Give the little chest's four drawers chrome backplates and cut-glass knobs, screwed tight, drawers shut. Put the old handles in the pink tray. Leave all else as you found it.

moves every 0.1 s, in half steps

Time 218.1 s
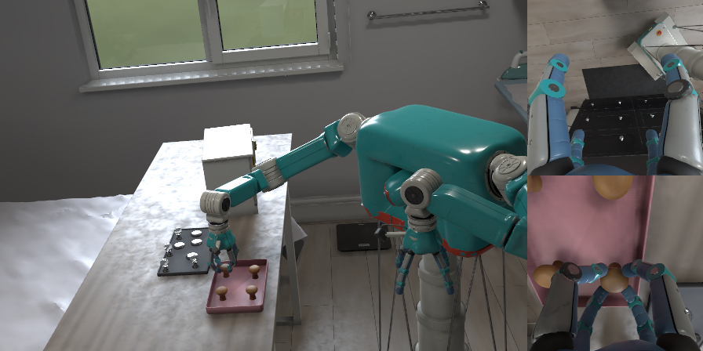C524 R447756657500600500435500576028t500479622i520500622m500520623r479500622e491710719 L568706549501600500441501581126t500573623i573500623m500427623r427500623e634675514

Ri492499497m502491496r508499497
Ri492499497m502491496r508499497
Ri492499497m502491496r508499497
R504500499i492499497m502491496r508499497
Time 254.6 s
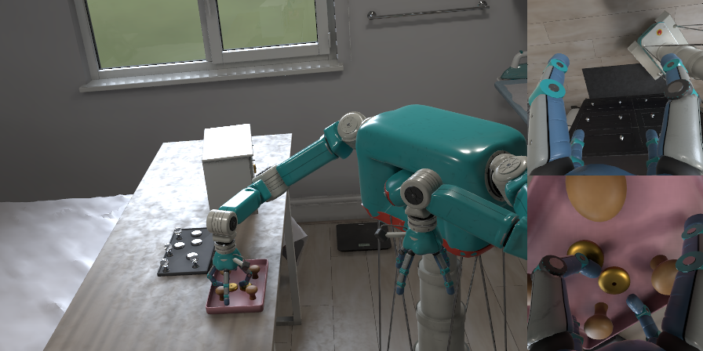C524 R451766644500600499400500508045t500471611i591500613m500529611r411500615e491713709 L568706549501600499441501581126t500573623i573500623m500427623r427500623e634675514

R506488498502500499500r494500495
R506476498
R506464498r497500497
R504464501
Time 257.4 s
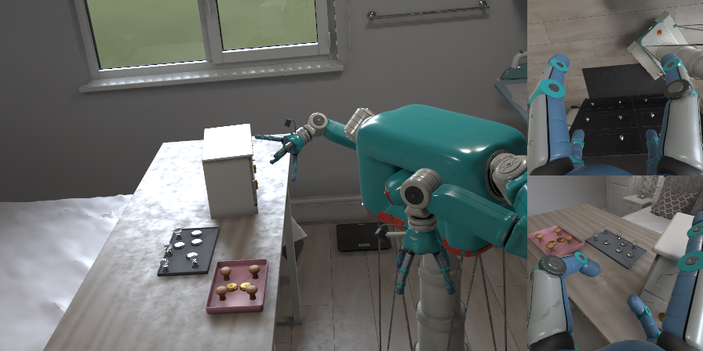C524 R488714758421529446476565572048t500469612i596500609m500531612r404500608e599724764 L569706549501600499441501581126t500573623i573500623m500427623r427500623e634675514

R523510623447538498500t500499500
R512528620449538500500
R500544616452538501500
R490558611456536502500
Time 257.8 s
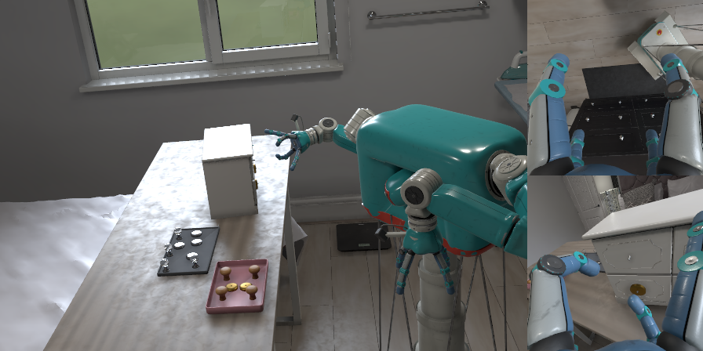C524 R490719784408511463492589546049t500469612i596500609m500531611r404500608e599729759 L569706549501600499441501581126t500573623i573500623m500427623r427500623e634675514

R481570603462534500500m500501501
R474580595466532500500
R470584588469528502500
R470578575473524502500
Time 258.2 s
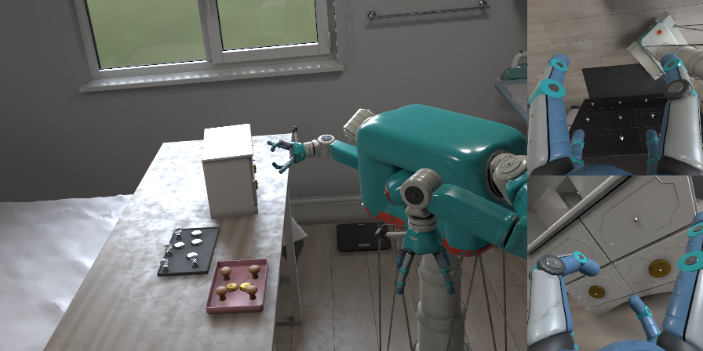C524 R485735806401502483499598521050t500468612i596500609m500532612r404500608e587735759 L569706549501600499441501581126t500573623i573500623m500427623r427500623e634675514

R475564559480520502500
R483546539487514500500
R492528521494510500500
R499514509
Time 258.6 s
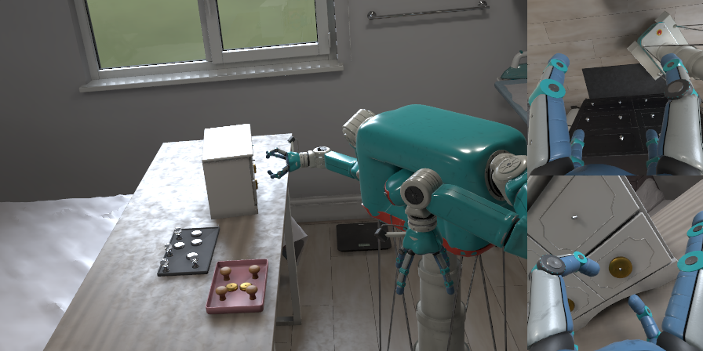C524 R480744816400500493499599511050t500468612i596500609m500532612r404500608e578737760 L568706549501600499441501581126t500573623i573500623m500427623r427500623e634675514

hold
R504500501
hold
hold
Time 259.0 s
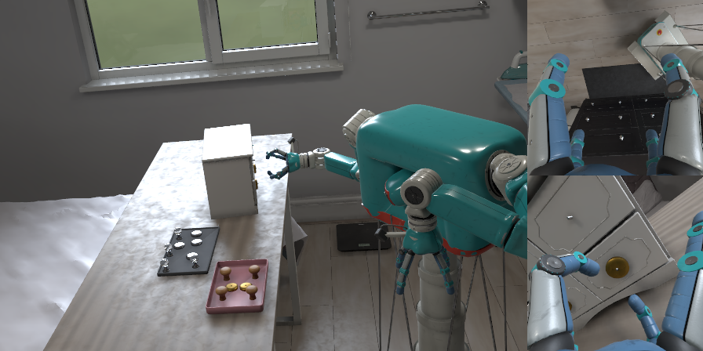C524 R480745816400500495499599510050t500468612i596500609m500532612r404500608e578737760 L569706549501600499441501581126t500573623i573500623m500427623r427500623e634675514

hold
R503500497
hold
hold
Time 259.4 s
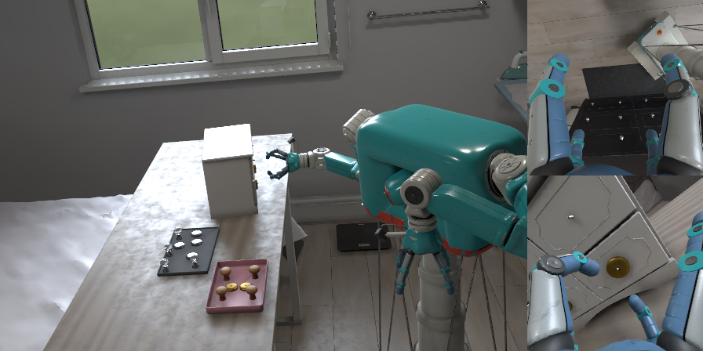C524 R480745816400500495499599510050t500468612i596500609m500532612r404500608e578738759 L568706549501600499441501581126t500573623i573500623m500427623r427500623e634675514

hold
R496502499t500501500m500498499
R485504499t500504499i497500502m500494498r503500502
R474508498t500501500i500500499m500498499r500500501
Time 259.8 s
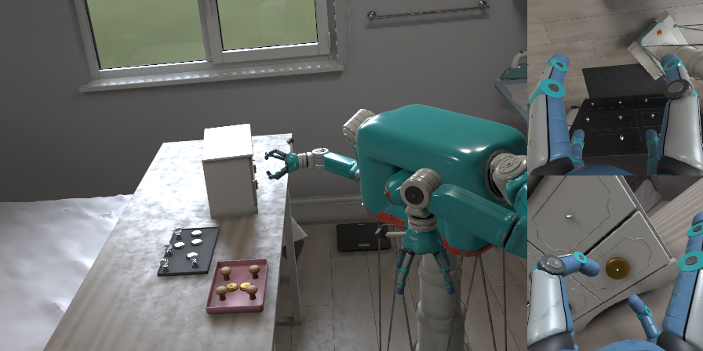C524 R478746816400500495499599510048t500469612i596500609m500530612r404500609e576738760 L569706549501600499441501581126t500573623i573500623m500427623r427500623e634675514

R468508498t500503499i498500501m500495498r502500502
R470508497t500499500i502500498m500502500r498500499
R473506496i501500500
R480504496
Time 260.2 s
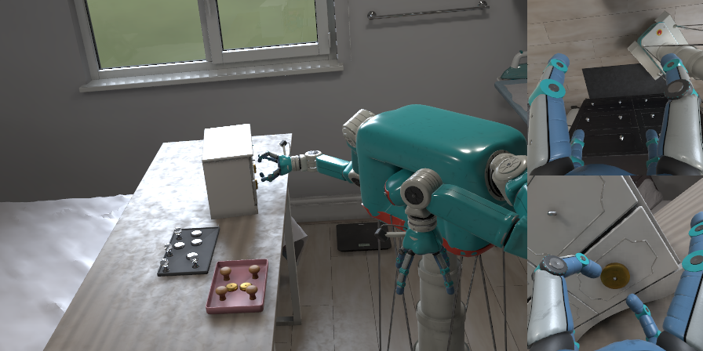C524 R472747816400500495499599510044t500471611i595500609m500528610r404500609e571738760 L568706549501600499441501581126t500573623i573500623m500427623r427500623e634675514

R487502498i501500500
R489500499
R489500499
R491500499
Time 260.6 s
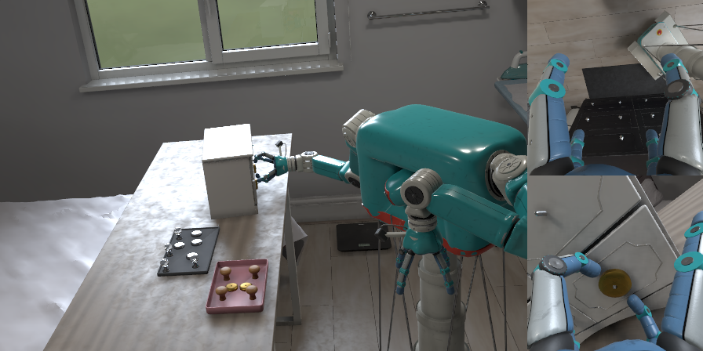C524 R468747816400500495499599510047t500470611i596500609m500530611r404500608e568737761 L569706549501600499441501581126t500573623i573500623m500427623r427500623e634675514

R496500499
hold
hold
hold
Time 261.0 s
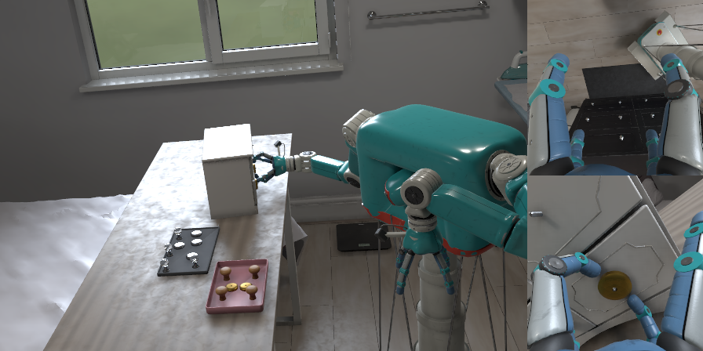C524 R467747816400500495499599510047t500470611i596500609m500530611r404500608e567737761 L569706549501600499441501581126t500573623i573500623m500427623r427500623e634675514

R501500497
R499500498m500500501
hold
R499502498
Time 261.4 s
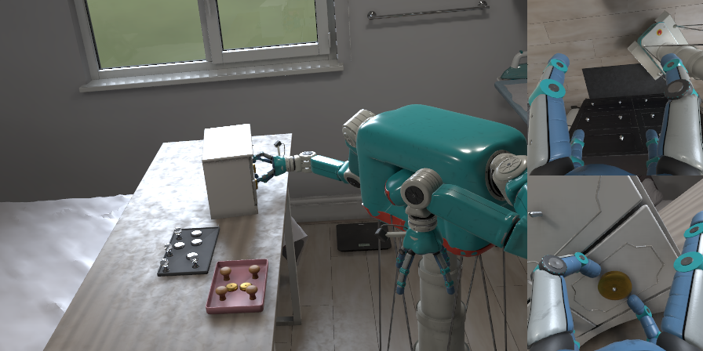C524 R467747816400500495499599510047t500470611i596500609m500530611r404500608e567737761 L569706549501600499441501581126t500573623i573500623m500427623r427500623e634675514

hold
R499500498
Rt500503500m500496501
Rt500511500m500488500
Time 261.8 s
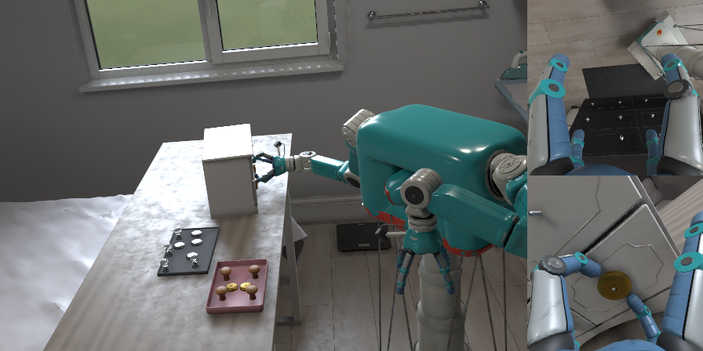C524 R467747816400500495500599510046t500470611i596500609m500530611r404500608e567737761 L569706549501600499441501581126t500573623i573500623m500427623r427500623e634675514

hold
Rt500506500m500492500
Rt500503498i499500500m500495497r501500501
Rt500508494i497500502m500487491r504500503
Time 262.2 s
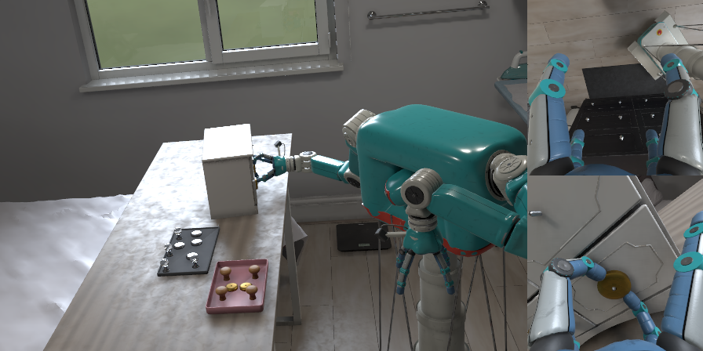C524 R467747816400500495500599510034t500477612i595500610m500523612r404500608e567737761 L569706549501600499441501581126t500573623i573500623m500427623r427500623e634675514

Rt500512492i495500504m500482487r506500505
R501500497i495500504r506500505
R506500498t500513492i496500503m500481488r505500504
R510500499i497500502r505500504
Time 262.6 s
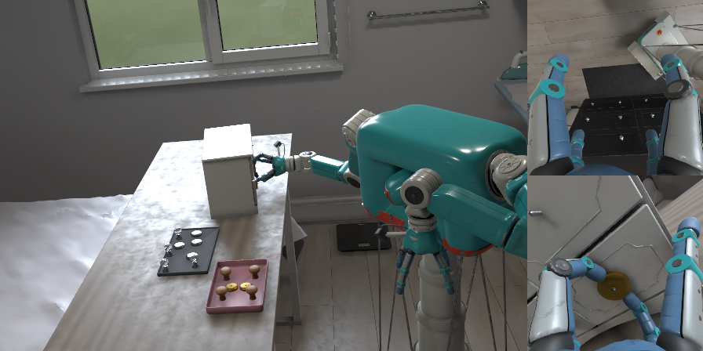C524 R467747815400500495499599510033t500477611i587500616m500523610r407500612e567737761 L569706549501600499441501581126t500573623i573500623m500427623r427500623e634675514

R515500499t500514492m500481489r505500504
R519500500r505500504
R519500500i501500499r506500504
R521500500
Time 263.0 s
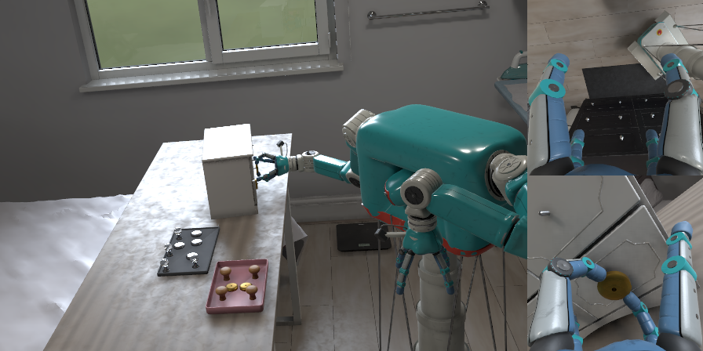C524 R469747816400500495499599510033t500477611i583500619m500523611r413500616e569738761 L569706549501600499441501581126t500573623i573500623m500427623r427500623e634675514

R523498501
R533496504i503500498r502500501
R540494506r503500502
R537494505
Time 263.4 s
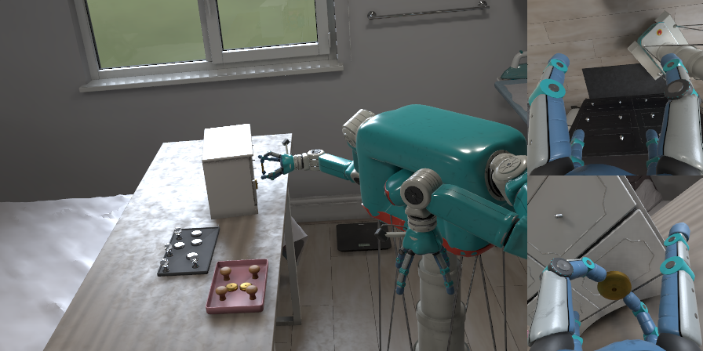C524 R475746816400500495499599510033t500477611i581500620m500523611r417500619e574738760 L568706549501600499441501581126t500573623i573500623m500427623r427500623e634675514

R528496501
R515498499
R506500500r499500499
hold
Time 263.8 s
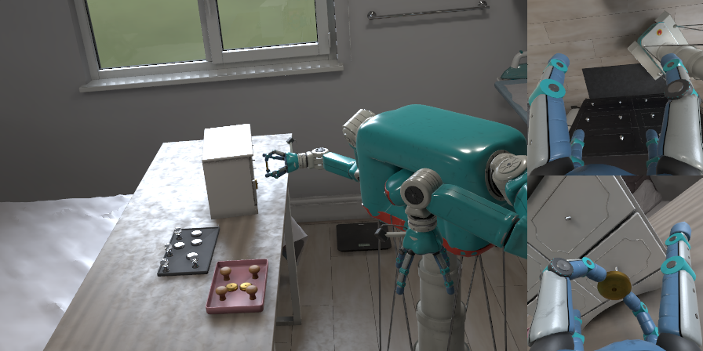C524 R479745817400500495499599510033t500477611i582500619m500523611r419500620e576737760 L568706549501600499441501581126t500573623i573500623m500427623r427500623e634675514

hold
Rt500514491m500480487r501500501
Rt500514490m500479486r503500501
Rr502500501
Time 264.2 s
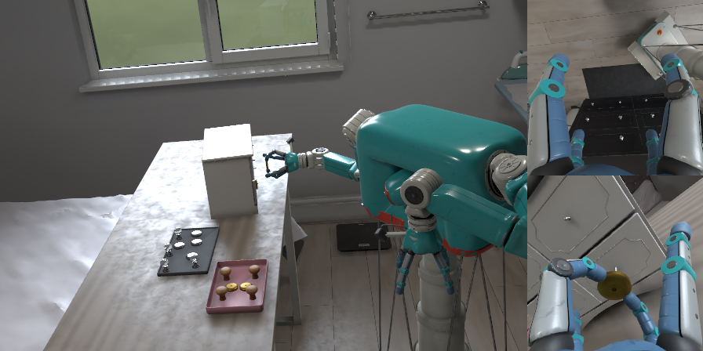C524 R479745817400500495499599510033t500477611i582500619m500523611r419500620e576737760 L568706549501600499441501581126t500573623i573500623m500427623r427500623e634675514

Rr499500499
Rr501500500
Rr502500501
hold
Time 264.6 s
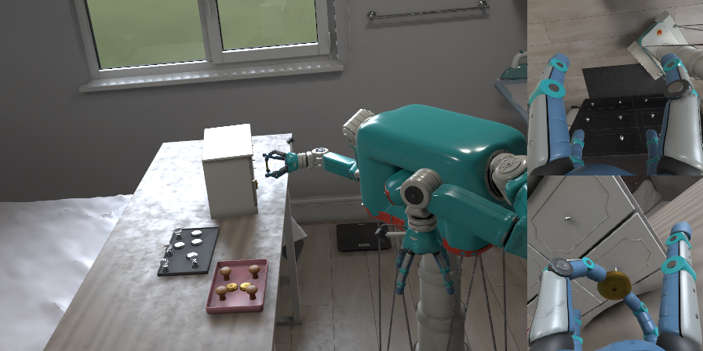C524 R479745817400500495499599510033t500477611i582500619m500523611r421500620e576737760 L568706549501600499441501581126t500573623i573500623m500427623r427500623e634675514

R505498496r503500501
R508490487502496499500
R514478472504492499500
R522456451510488497500
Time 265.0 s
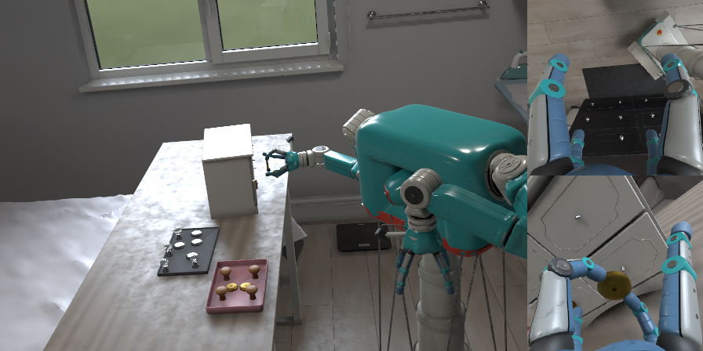C524 R480743814400501492500599512033t500477611i583500619m500523611r424500621e579737759 L568706549501600499441501581126t500573623i573500623m500427623r427500623e634675514

R529440434513484494500
R532426418517478493500
R532420405519474494500
R532420399523472494500
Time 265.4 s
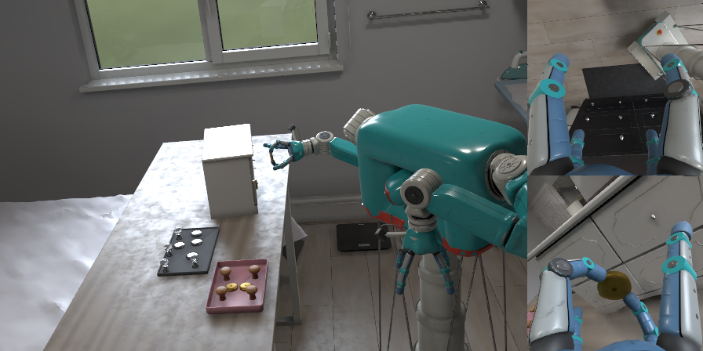C524 R485727796403508478502597524033t500477611i583500619m500523611r424500621e594732759 L568706549501600499441501581126t500573623i573500623m500427623r427500623e634675514

R529424396526470496500
R520434393532466494500
R510444387536462495500
R498462383543458497500
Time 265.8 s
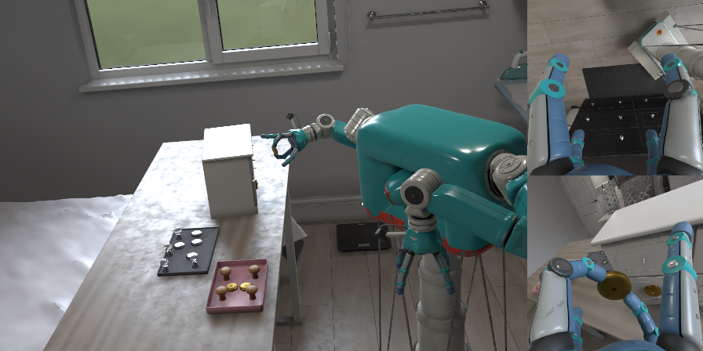C524 R489713771411521458498588547033t500477611i583500619m500523611r424500621e603723762 L569706549501600499441501581126t500573623i573500623m500427623r427500623e634675514

R486480380548456499500
R472504381552456500500
R460524385553458502500
R453540389554462505500
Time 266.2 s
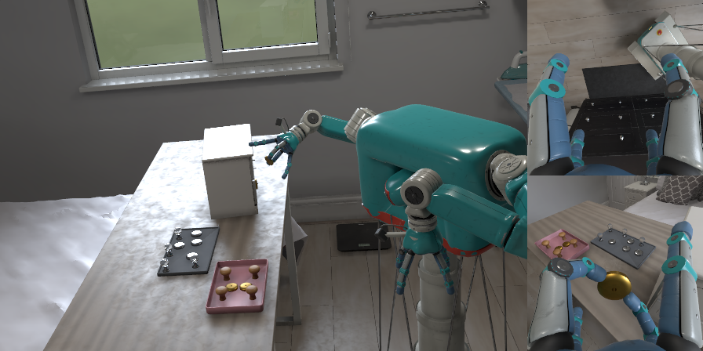C524 R482714745428541444479565573033t500477611i583500619m500523611r424500621e594716772 L569706549501600499441501581126t500573623i573500623m500427623r427500623e634675514

R450550392554464505500
R451554394554466505500
R453554393552470504500e330482528
R456554390552470504500e315486507
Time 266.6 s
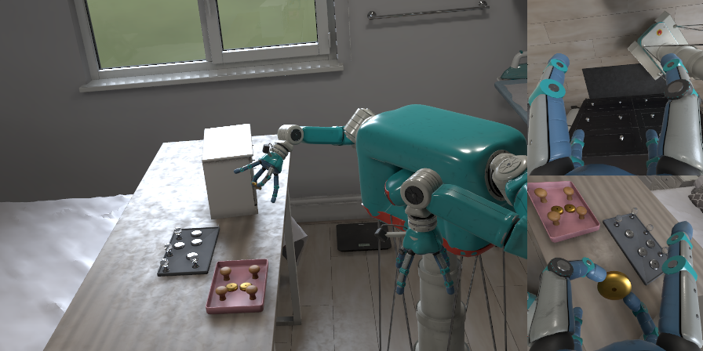C524 R471726721441561447457531585033t500478611i583500619m500523611r424500621e571711781 L569706549501600499441501581126t500573623i573500623m500427623r427500623e634675514

R458552390552470504500e303480488
R465546392549472503500
R470540396546474500500
R477532402544474498500
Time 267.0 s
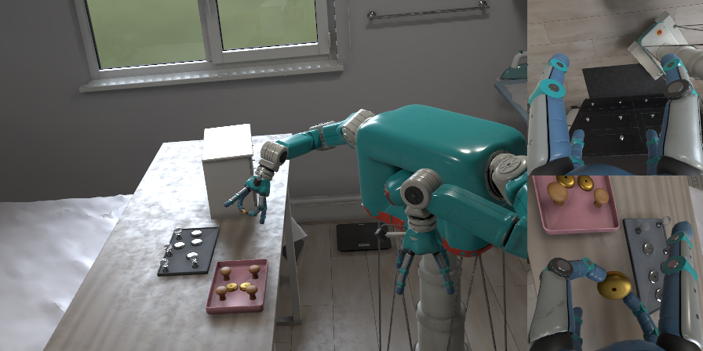C524 R462737697450577460438501579033t500478611i583500619m500523611r424500621e536705777 L568706549501600499441501581126t500573623i573500623m500427623r427500623e634675514

R481528409539474496500
R487526414536476495500e369516393
R493524406537472490500e381536373
R498522396537466486500e390538355
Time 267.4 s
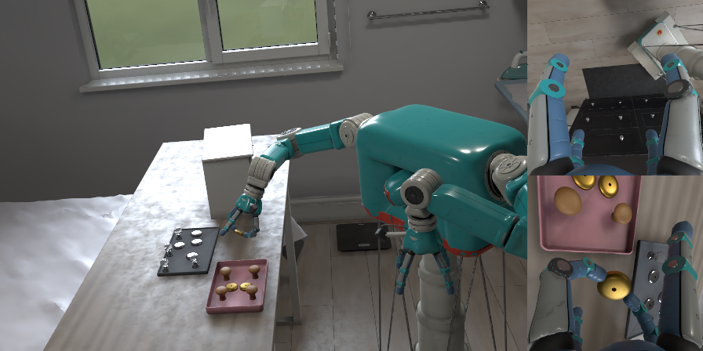C524 R458744678460588476424483563032t500478611i583500619m500523611r424500621e509704759 L569706549501600499441501581126t500573623i573500623m500427623r427500623e634675514

R500520389538460481500
R508520384536454476500t500515490m500479488r501500501
R514516388532452471500
R520514405526454469500
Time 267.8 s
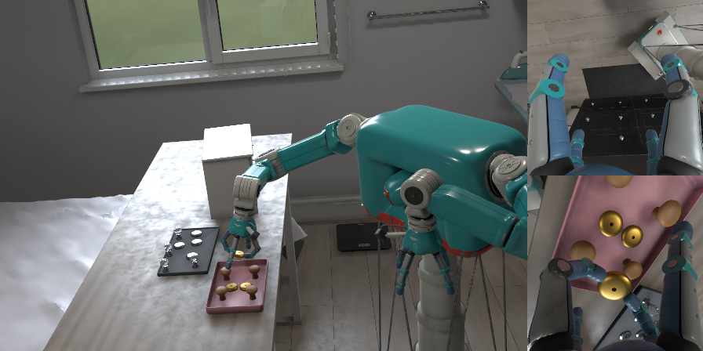C524 R459749654482598492406485530032t500478611i583500619m500523611r424500622e492708728 L568706549501600499441501581126t500573623i573500623m500427623r427500623e634675514

R521510428518462471500
R519508454510472478500
R515504474505484488500
R510500491501494496500
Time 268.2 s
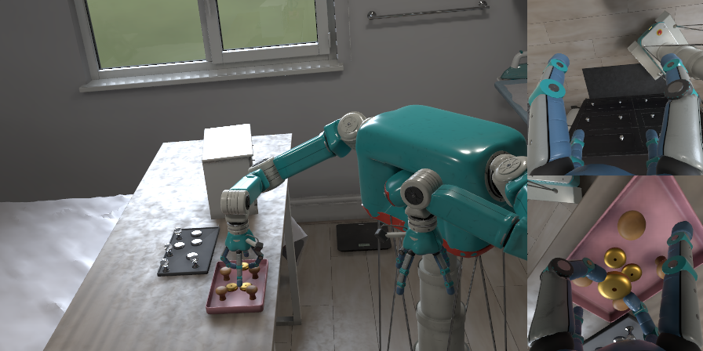C524 R462751643499600500400499508032t500478611i583500619m500524611r425500622e489707713 L569706549501600499441501581126t500573623i573500623m500427623r427500623e634675514

hold
Rt500514490m500479486
R504500499
R504504499
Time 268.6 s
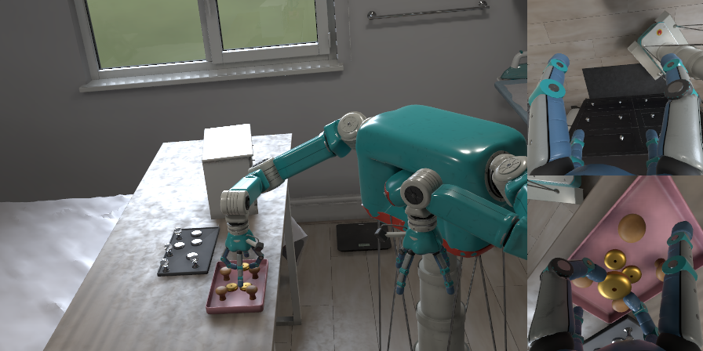C524 R462751643500600500400500507032t500478611i583500619m500524611r425500622e489707713 L568706549501600499441501581126t500573623i573500623m500427623r427500623e634675514

R504512499
R504524501
R504534501
R506538498
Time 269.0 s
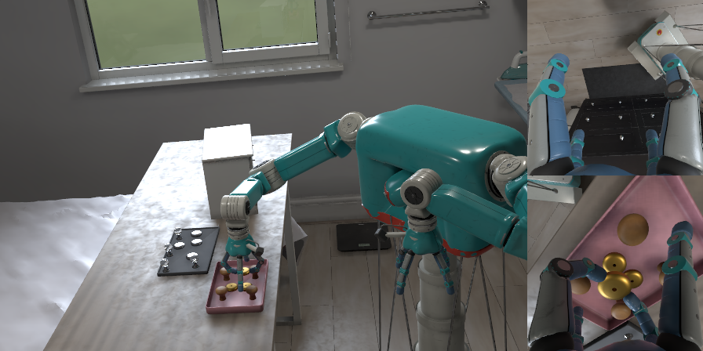C524 R462755643500600500400500507032t500478611i583500619m500524611r425500622e490709713 L568706549501600499441501581126t500573623i573500623m500427623r427500623e634675514

R506534498
R504528499
R504524501500498500500
R506520500
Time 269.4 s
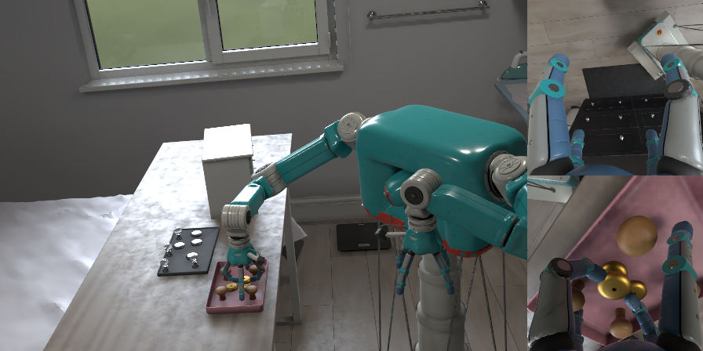C524 R462762643500600500400500507032t500478611i583500619m500524611r425500622e491712712 L568706549501600499441501581126t500573623i573500623m500427623r427500623e634675514

R506516500
R504510501
hold
hold
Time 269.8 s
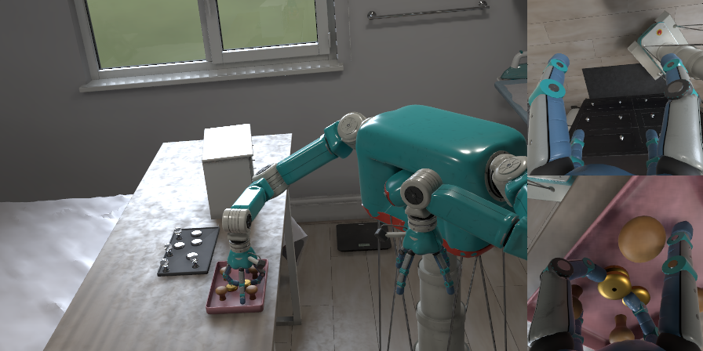C524 R462765643500600500400500507032t500478611i583500619m500524611r425500622e491713712 L568706549501600499441501581126t500573623i573500623m500427623r427500623e634675514

R506498498
hold
hold
hold
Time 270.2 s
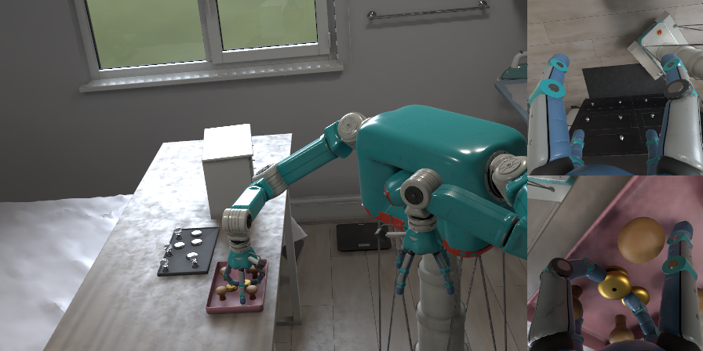C524 R462765643500600500400500507032t500478611i583500619m500524611r425500622e491713712 L568706549501600499441501581126t500573623i573500623m500427623r427500623e634675514

hold
R504498499
hold
hold
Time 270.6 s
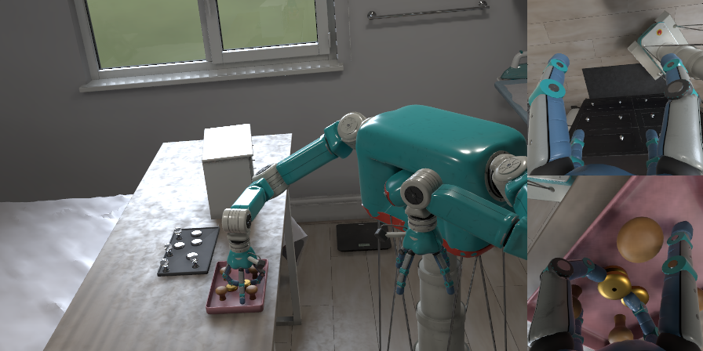C524 R462765643500600500400500507032t500478611i583500619m500524611r425500622e491713712 L568706549501600499441501581126t500573623i573500623m500427623r427500623e634675514

R506498500
Rt500512492i501500499m500482489
Rt500505498i501500500m500492497
Rt500499500m500501500
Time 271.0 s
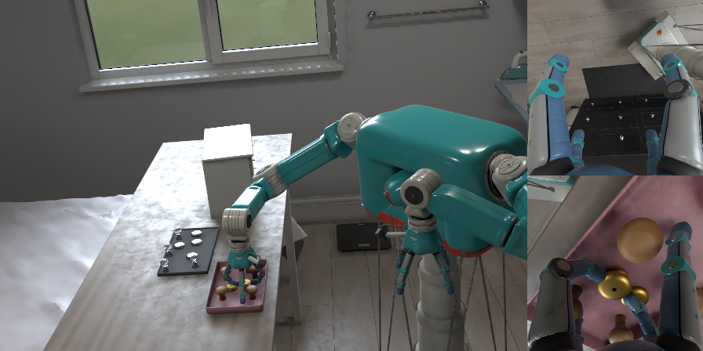C524 R462765643500600500400500507033t500478611i582500619m500523611r425500622e491713712 L569706549501600499441501581126t500573623i573500623m500427623r427500623e634675514

Rt500498500i501500499m500502500
Rt500497500m500504500
Rt500494500i502500499m500505500r497500499
Ri507500495r489500494
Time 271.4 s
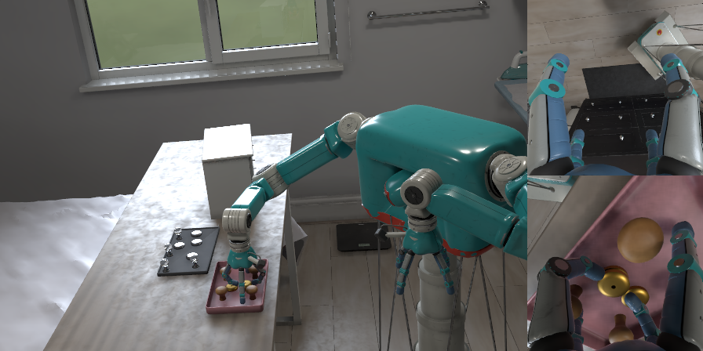C524 R462765643500600500400500507039t500474611i583500618m500527611r424500622e491713712 L569706549501600499441501581126t500573623i573500623m500427623r427500623e634675514

Ri510500493r488500493
Ri509500493r489500493
Rr490500493
Ri506500495r490500493
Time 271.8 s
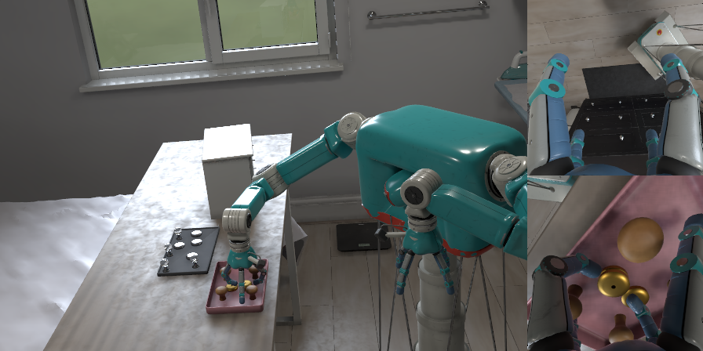C524 R462765643500600500400500507045t500471611i593500612m500529612r412500615e491713712 L568706549501600499441501581126t500573623i573500623m500427623r427500623e634675514

R504492501
R504484501r495500496
R506472500
R506464500
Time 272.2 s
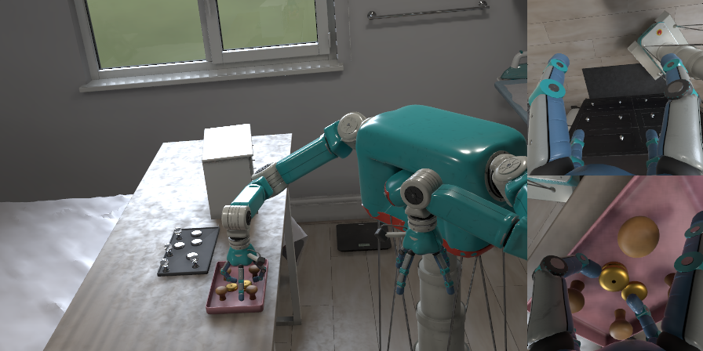C524 R462761643500600500400500507045t500471611i596500609m500529612r405500610e491712712 L568706549501600499441501581126t500573623i573500623m500427623r427500623e634675514

R504466499
R506474500500502500500
R509482503499508503500
R513486506498518507500m500501500
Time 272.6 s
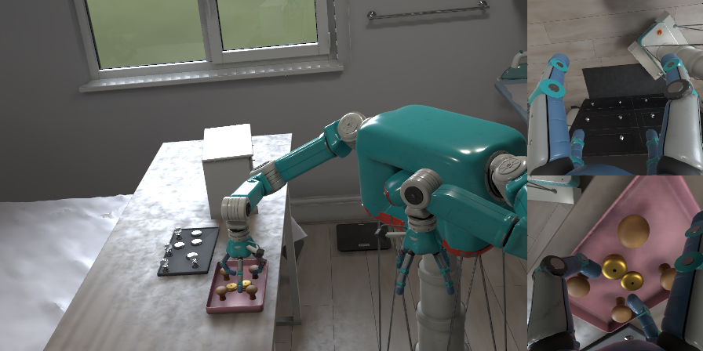C524 R462755643499600499400499509045t500471611i596500609m500529612r404500609e490710713 L568706549501600499441501581126t500573623i573500623m500427623r427500623e634675514

R521482514495534512500
R526476523493548517500
R526468534490558522500
R523460545487564523500t500499500e509502539
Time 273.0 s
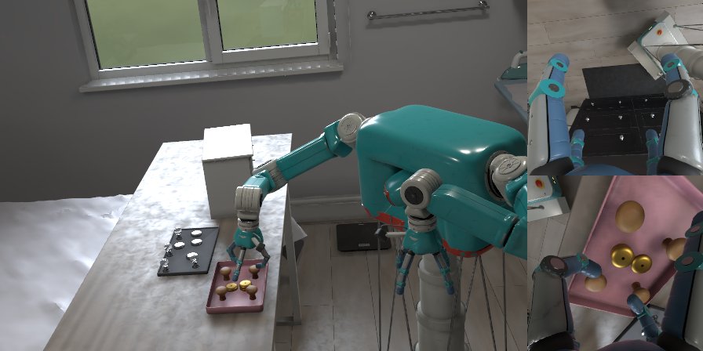C524 R466750648486599497410489542046t500471611i596500609m500530612r404500609e492712720 L569706549501600499441501581126t500573623i573500623m500427623r427500623e634675514

R512454561480566523500e512494557
R499450576476564523500e512474576
R491444589473562521500e518462589
R484440600473558519500t500499500m500501500e530464593
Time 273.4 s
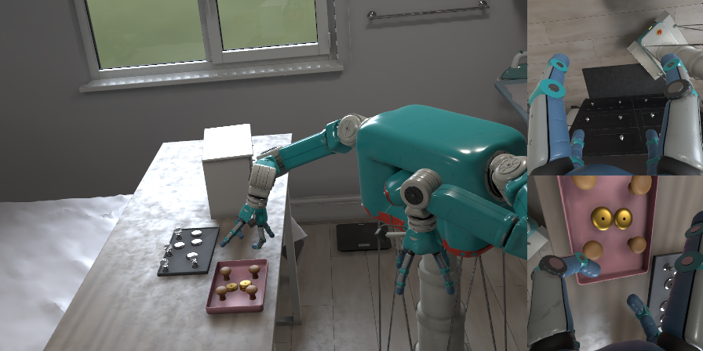C524 R465739664467594491442487580047t500470611i596500609m500530612r404500609e496707739 L568706549501600499441501581126t500573623i573500623m500427623r427500623e634675514

R478438608470554518500
R478440612470548516500
R479438616469544514500
R479438618470540512500e573494575
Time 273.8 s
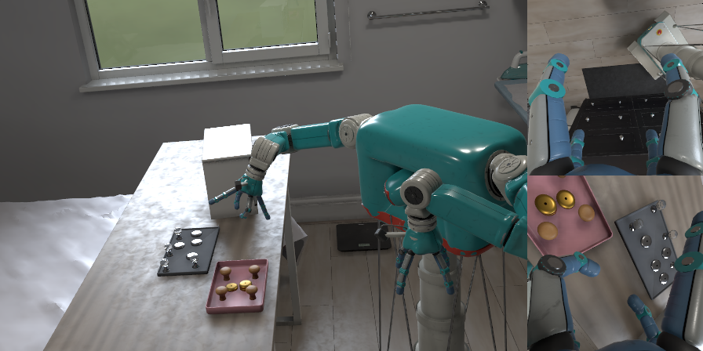C524 R459725688451586486476502597049t500469611i596500609m500531612r404500609e510697763 L568706549501600499441501581126t500573623i573500623m500427623r427500623e634675514

R484438619470536512500e574524554
R488438619470532512500
R495438621470530512500
R503440621470530512500t500499501
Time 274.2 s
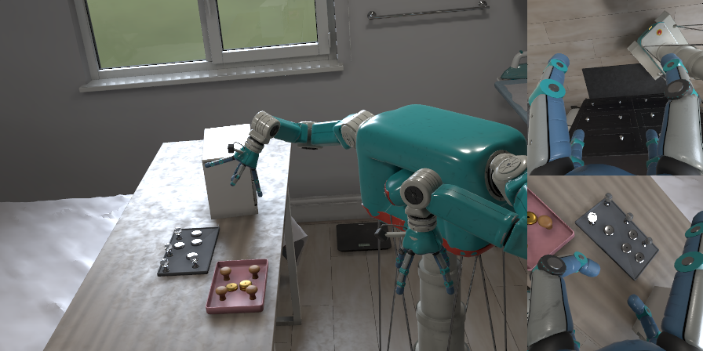C524 R455711713440578481499523597049t500469611i596500609m500531612r404500609e530704775 L568706549501600499441501581126t500573623i573500623m500427623r427500623e634675514

R514442620468528512500
R524446620468528512500
R538452618467528515500m500501500
R552460616464528518500m500501501
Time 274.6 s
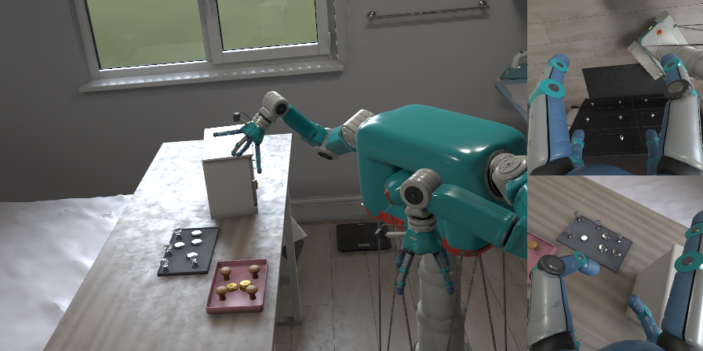C524 R459699739428566478516546588050t500468612i596500609m500531612r404500609e546716776 L568706549501600499441501581126t500573623i573500623m500427623r427500623e634675514

R566478611461530521500
R576500604459530522500
R580530592456530525500
R577558580454532527500
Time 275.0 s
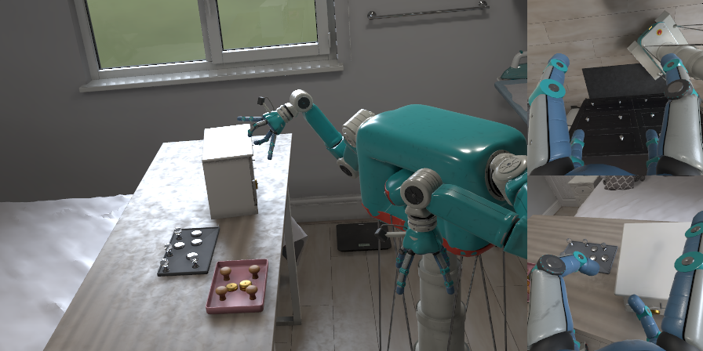C524 R474698762414546479523573565051t500468612i596500609m500532613r404500609e566732766 L569706549501600499441501581126t500573623i573500623m500427623r427500623e634675514

R563586566455530529500
R546608552457526531500
R526624540459522528500
R509632533462518527500
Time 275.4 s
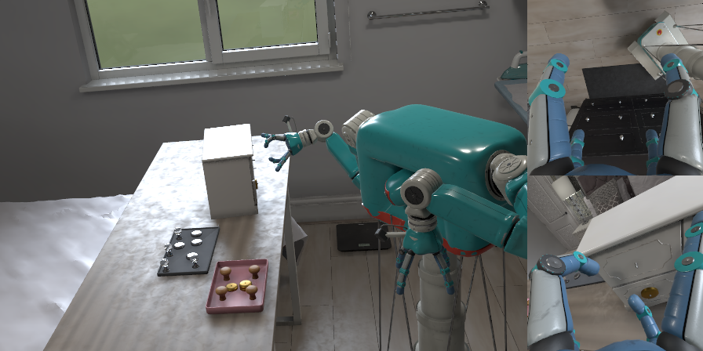C524 R483719774403520487514593533051t500468612i596500609m500532613r404500609e579750738 L569706549501600499441501581126t500573623i573500623m500427623r427500623e634675514

R495626525468514523500
R490612520473512519500e449524434
R492584513480508515500
R494556508487506511500
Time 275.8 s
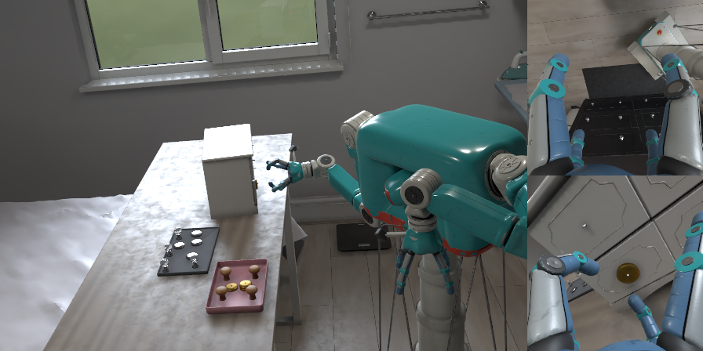C524 R481741779400503493502599514051t500468612i596500609m500532613r404500609e575755722 L569706549501600499441501581126t500573623i573500623m500427623r427500623e634675514

R499528504
R503510503498502501500
hold
hold
